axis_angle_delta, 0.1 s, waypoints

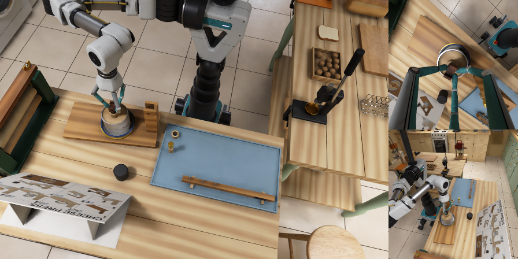R 433 -293 159, 2 -6 -100, -20 98 -7, 19, tips 0 -22 199, 8 10 197, -8 10 197. Base. Camera 934 81 1079, -48 -6 -88, -26 96 8

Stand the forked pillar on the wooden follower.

position: 0.0 0.0 1.5; rotation: -0.42 0.02 -0.91 0.4; gripper: 2.4; thumb: 0.0 -0.3 0.0; index: 0.1 -0.1 -0.1; middle: -0.1 -0.1 0.0
base: 0.0 -0.1 0.0
